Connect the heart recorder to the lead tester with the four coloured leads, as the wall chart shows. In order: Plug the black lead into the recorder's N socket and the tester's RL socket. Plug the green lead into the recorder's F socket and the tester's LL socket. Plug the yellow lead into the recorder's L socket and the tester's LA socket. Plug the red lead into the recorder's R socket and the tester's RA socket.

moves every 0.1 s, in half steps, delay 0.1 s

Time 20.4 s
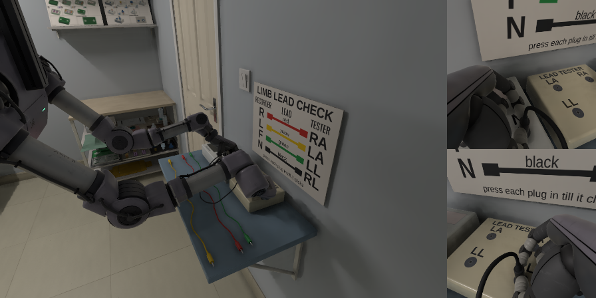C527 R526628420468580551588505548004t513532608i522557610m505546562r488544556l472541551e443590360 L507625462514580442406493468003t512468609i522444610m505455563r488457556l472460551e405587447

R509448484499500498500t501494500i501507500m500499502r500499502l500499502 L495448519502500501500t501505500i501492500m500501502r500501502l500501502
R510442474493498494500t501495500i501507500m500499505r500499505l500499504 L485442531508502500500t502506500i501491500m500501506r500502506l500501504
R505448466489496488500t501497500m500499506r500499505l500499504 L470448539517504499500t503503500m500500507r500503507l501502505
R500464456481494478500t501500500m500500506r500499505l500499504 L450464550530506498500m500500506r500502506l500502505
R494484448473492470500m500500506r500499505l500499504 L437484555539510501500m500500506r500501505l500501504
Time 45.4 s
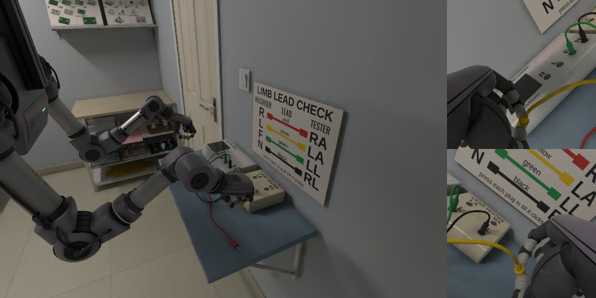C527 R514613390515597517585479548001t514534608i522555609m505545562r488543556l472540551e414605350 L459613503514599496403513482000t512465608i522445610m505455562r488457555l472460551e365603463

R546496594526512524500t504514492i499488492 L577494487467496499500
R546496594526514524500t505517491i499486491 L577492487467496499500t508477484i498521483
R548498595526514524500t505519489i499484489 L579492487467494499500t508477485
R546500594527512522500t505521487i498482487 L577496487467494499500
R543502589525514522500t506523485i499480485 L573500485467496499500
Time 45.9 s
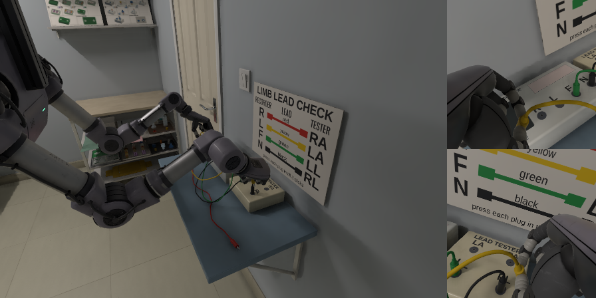C527 R526612416496592540594490533001t514534608i522556609m505545562r488543556l472540551e430596366 L480611498515593466404506474000t512465608i522445610m505455562r488457555l472460551e384596466

R533514580525514522500 L563510483467496499500
R526526570525514522500 L551522481467494499500
R513538548523512521500 L533536480471494500500
R507544535522510519500 L521544479475494499500
R503534520515508513500 L513534485482496499500
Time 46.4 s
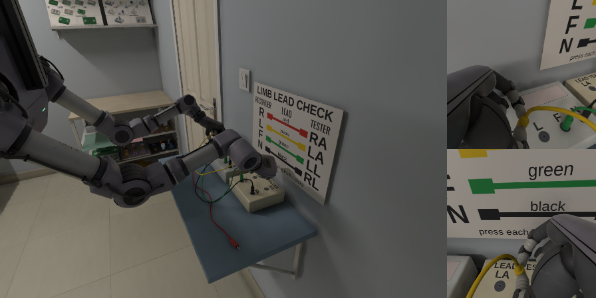C527 R533617436483578561598504521001t514535608i522556609m505545562r488543556l472540551e440586373 L494615491516579441405497470000t512465609i522445610m505455562r488457555l472460551e395588469

R500520508509506507500 L507520491490498499500t509478486i499520485
R501510504t507521486i499481486 L502508499496498499500t509480488i499518487r500499500
Rt506517490i499485490m500501499r500500499l500501499 Lt508485491i499514490m500499499r500499499l500499499
Rt505512493i499489493 Lt506489493i499511493
Rt504510494i499490494
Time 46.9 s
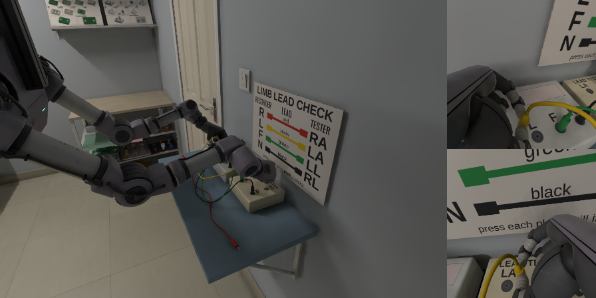C527 R533621438482573566598508519001t514535608i522556610m505545562r488543555l472540551e441585374 L496619489518574436405495469001t515466609i522445610m505455562r488457555l472459550e396588469

Rt504510494 Lr500500501
Rm500500501r500500501
hold
hold
R498500508 L502500492498500499500i499510494m500501501l500501501
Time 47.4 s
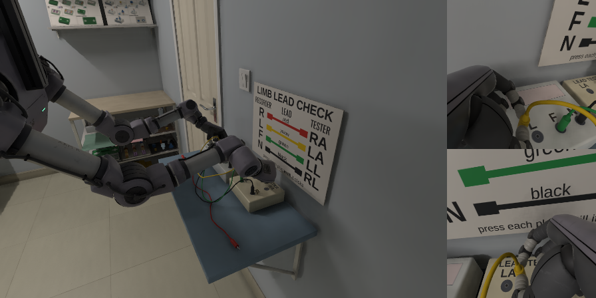C527 R533621438482573566598507519002t514534608i522556609m505546562r488543556l472541550e441585373 L496619489518575436405495468002t516467609i522445610m505454561r488456556l472459550e396588469

R495500519502500501500 L505502483
R492504527504500501500 L507504475496500499500
R492508529 L508506471494500498500
R493508523502500501500 L507508475
R495508517 L507508483498502499500
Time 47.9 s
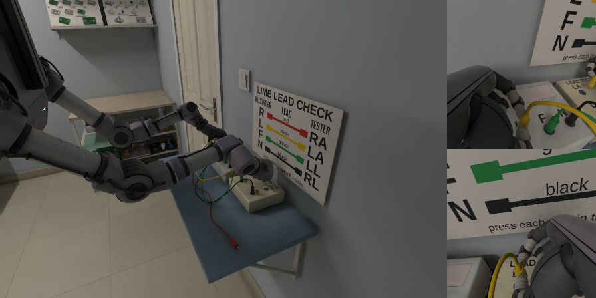C527 R532622444481572567598508519002t514534608i522556609m505546562r488543556l472541550e441584376 L497620484518572433405495469002t516467609i522445610m505455562r488456556l472460551e396589466

R498510508502500501500 L504508493
R499510504 L501508498499500498500
R500510500 L500508500
R500510500 L498510499
R501508498 L498510499
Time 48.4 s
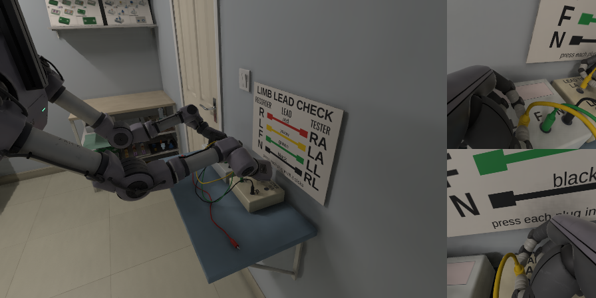C527 R531625446481571568598508519002t515534608i522556609m505546562r488543556l472541550e441584377 L498622482519571432405496469002t516467609i522445610m505455562r488456556l472460551e396589465

R499508498 L498510499
hold
hold
Rt504514493i499489493l500499501
Rt504516491i499487491
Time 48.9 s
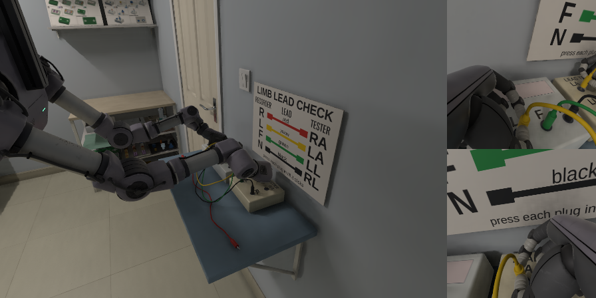C527 R531626445481571568598508519002t515534608i522556609m505546562r488543556l472541550e441584377 L498624482519571432405496469002t516467608i522445610m505455562r488456556l472460551e396589465

Rt505518490i499484490
Rt505520488i499482488
Rt506522486i499481486 L498502499
Rt506523485i499480485 L496502499
hold
hold
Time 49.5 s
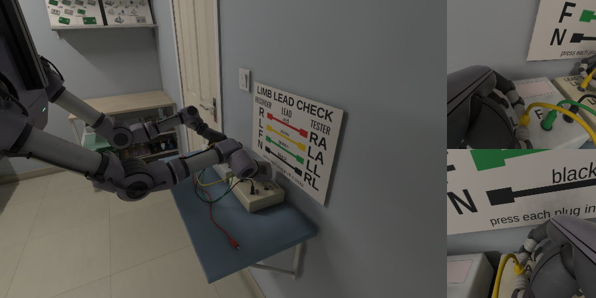C527 R531626445481571568598508519001t515534608i522556609m505546562r488543556l472540551e441584377 L498624482519571433405496469002t516467608i522445610m505455562r488456556l472460551e396589465

Lt503487493i499511493
Lt503484492i499513491
R498506501498500499500 L498504499502500501500t504481489i499516488
R499510502495500496500 L500508500506500502500t504482490i499516489
R499514502493500496500 L501514498508500502500t503486493i499512492
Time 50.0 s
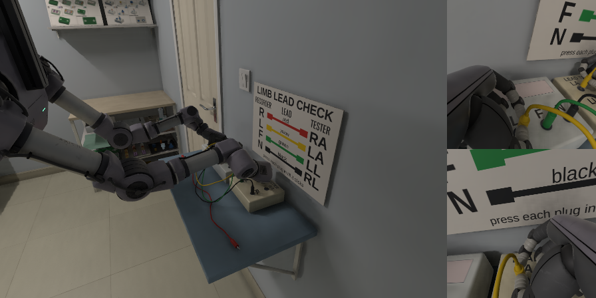C527 R531626445482572567598508519001t515534608i522556610m505546562r488543556l472540551e441584377 L497624482519572433405496469001t515466608i522445610m505455562r488456556l472460551e396590465

R496516499492500498500 L497518497508500502500t504483491i499514490
R492522498494500498500 L492520498508500502500t504481490i499516489
R490526497496500499500 L491524495t504479488i499518487
R488524497496500499500 L489524495502500501500t504477486i499520485
Lt503476486i498521484
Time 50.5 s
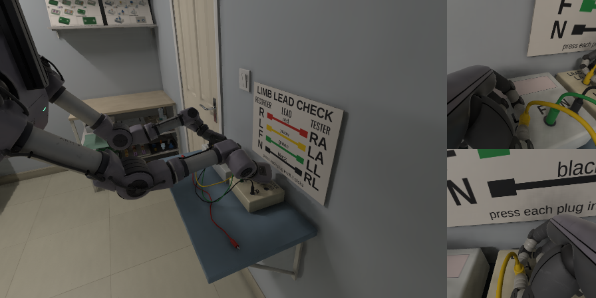C527 R532628445484575564598505518002t516534608i522556609m505546562r488543556l472540551e440584378 L498626482518576438405497469002t517467608i522444609m505455562r488456556l472460551e396590463

R491520495 L489516495
hold
hold
R494508498 L497506497
R500500500t504523487 L500498500
R501496502 L502494501
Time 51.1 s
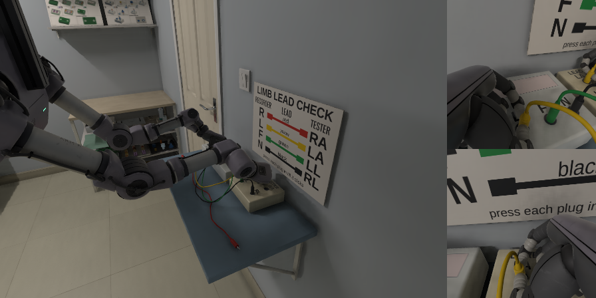C527 R532628445484576563598505518002t516534607i522556609m505546562r488543556l472540551e440584378 L498627482518576438405497469001t517466608i522444610m505455562r488456556l472460551e396590463

R501494502 L504492501
hold
hold
R502498501t503518490i499483488 L502498501t504482490i499517488
R502502501t501506497i499494497 L502500501t501493497i499506496
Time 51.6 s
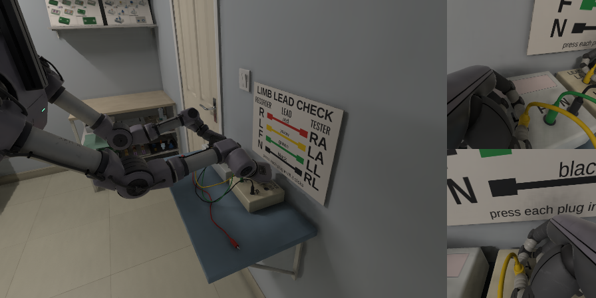C527 R531628445484576563598506518001t515534608i522556610m505546562r488543556l472540551e441583379 L498627482518576438405497469001t515466608i522444610m505455562r488456556l472460551e397590463

Rt501500500i500501500 Lt500501500i500499500
R500498500t500499500 L500498500
R501492498 L499492502t500501500i500499500
R501480496t500499500i500501500 L498482506t500501500i500499500
R503462488t500497500i500503500 L496462513t500503500i500497500
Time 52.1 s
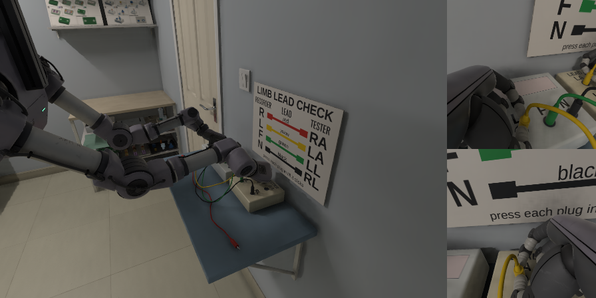C527 R532627445484576563598506518004t515533608i522558610m505546562r488543556l472540551e440583379 L498625482518576438405497469003t515467609i522443610m505455562r488456556l472460551e396590463

R504446480t501494500i501508500m500499503r500499503l500499502 L493446519502500501500t501506500i501492500m500501503r500501503l500501502
R501442467495496495500m500499506r500497506l500498505 L483442524508500500500i501493499m500501506r500501505l500501504
R496450457489492488500t500497500r500497506l501498506 L474450526516502501500t500503500m500500507r500501505l500501504
R487466442481486478500m500500506r500498506l500499505 L460466524527506501500m500500506r500501505l500501505
R479486434475480472500m500500505r500500505l500500504 L452486524537506502500m500500506r500501504l500501504
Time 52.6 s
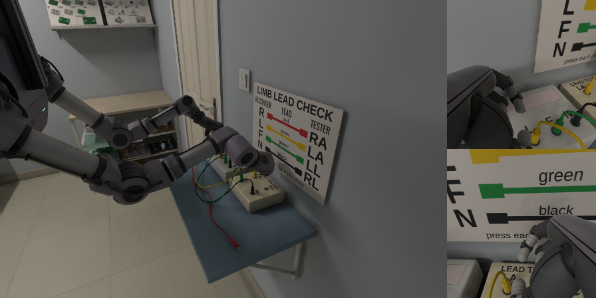C527 R531614437487581558598500522012t516527608i523565610m505545568r489540562l473538556e438586376 L493612489518581445405500470012t515473608i523435609m505456569r488458561l473461555e395590466

R475496428472478467500m500499505l500500502 L445496524542506499500t500499500r500502504l500501504
R473500428470478466500r500500502 L446498522544508500500m500500503r500502503
R473500428470478466500m500499502 L443500523543508502500r500501502
R475500428470478466500m500500501 L445500524543508502500
R475500428470478466500 L445500524546508501500
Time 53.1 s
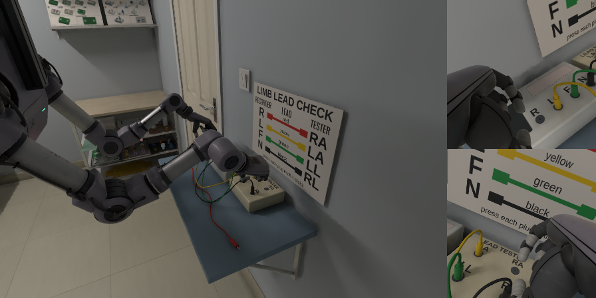C527 R525613416505594533588480543012t515527608i523566610m505543574r489540566l473538559e428595369 L479611497516596479403511478011t515472608i523435609m505456574r489460566l473462559e386596462

R473500428470478466500 L443500523546506501500
R473502428470478466500 L444502521543506502500
R473502428472478467500 L446502522543508502500
R474506430472478467500 L448506523544508500500
R474512432470480466500 L449514519544506500500
